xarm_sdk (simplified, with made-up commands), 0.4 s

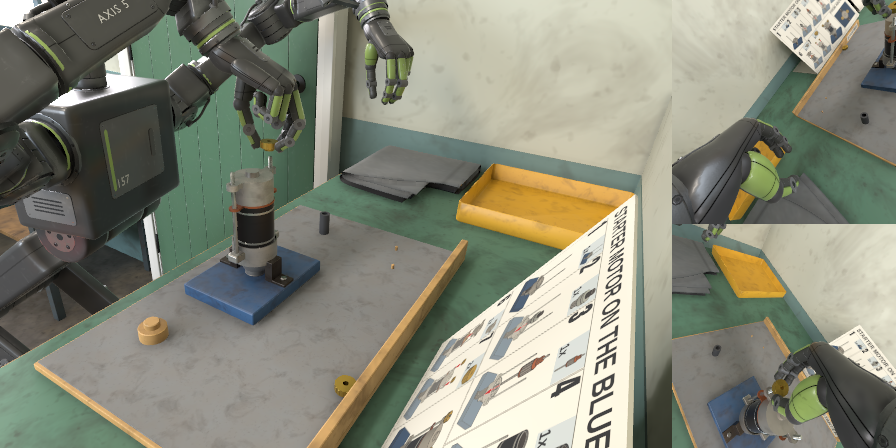R 431 -138 230, 0 1 -100, 97 25 0, 18, tips 15 30 124, 24 62 125, 6 64 125, -10 43 56, -22 42 51. L 529 210 239, 0 0 -100, -76 65 0, 33, tips 15 -23 125, 24 -70 125, 6 -71 125, -10 -40 66, -22 -39 59. Base. Camera 678 -728 427, -21 87 -46, 96 26 5
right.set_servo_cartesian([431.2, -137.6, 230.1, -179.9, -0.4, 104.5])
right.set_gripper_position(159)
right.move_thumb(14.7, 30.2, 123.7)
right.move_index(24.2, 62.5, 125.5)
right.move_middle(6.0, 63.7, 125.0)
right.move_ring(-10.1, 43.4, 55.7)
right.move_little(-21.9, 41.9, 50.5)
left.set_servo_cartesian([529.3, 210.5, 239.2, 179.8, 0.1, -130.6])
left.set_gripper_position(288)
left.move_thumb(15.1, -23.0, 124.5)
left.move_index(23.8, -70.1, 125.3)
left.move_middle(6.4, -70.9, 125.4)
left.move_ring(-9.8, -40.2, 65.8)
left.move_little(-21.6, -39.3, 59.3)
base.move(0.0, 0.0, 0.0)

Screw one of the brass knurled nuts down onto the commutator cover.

right.set_servo_cartesian([431.4, -136.6, 228.2, -179.4, -0.3, 104.5])
right.set_gripper_position(26)
right.move_thumb(15.8, 38.2, 121.5)
right.move_index(23.2, 57.5, 123.5)
right.move_middle(5.9, 59.9, 123.4)
right.move_ring(-10.2, 43.7, 55.5)
right.move_little(-21.5, 41.9, 50.5)
left.set_servo_cartesian([529.2, 210.4, 239.1, 179.8, 0.2, -130.6])
left.set_gripper_position(286)
left.move_thumb(15.2, -23.1, 124.5)
left.move_index(23.6, -70.4, 125.3)
left.move_middle(6.4, -71.2, 125.7)
left.move_ring(-9.8, -40.8, 64.9)
left.move_little(-21.2, -39.4, 58.5)
